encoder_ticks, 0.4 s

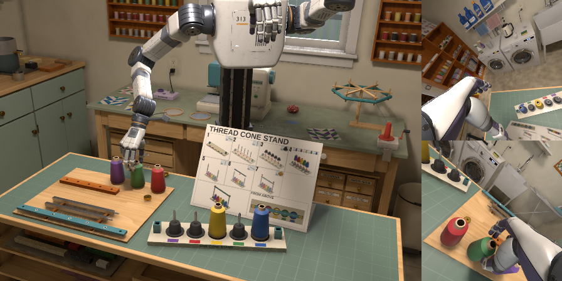R joints -49 34 17 118 9 -44 46, 271 -457 105, 0 0 -100, 87 -49 0, 53, tips 15 13 124, 23 81 126, 6 80 126, -10 40 66, -21 39 60. L joints 111 2 -77 78 72 -98 73, 558 -96 635, 0 0 -100, -100 0 0, 96, tips 15 12 123, 21 -106 124, 4 -106 125, -13 -107 122, -28 -104 102. Torso joints 926. Base. Camera 1734 -420 840, -90 15 -40, 16 99 2
1490,2430,2245,3386,2154,1550,2575,53,15,13,124,23,81,126,6,80,126,-10,40,66,-21,39,60,3310,2069,1170,2932,2862,932,2876,96,15,12,123,21,-106,124,4,-106,125,-13,-107,122,-28,-104,102,926,0,0,2048

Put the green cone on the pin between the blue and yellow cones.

1511,2417,2225,3350,2138,1573,2571,39,15,19,124,23,72,126,6,72,126,-10,40,66,-21,39,60,3310,2069,1170,2932,2862,932,2876,96,15,12,123,21,-106,124,4,-106,125,-13,-107,122,-28,-104,102,926,0,0,2048
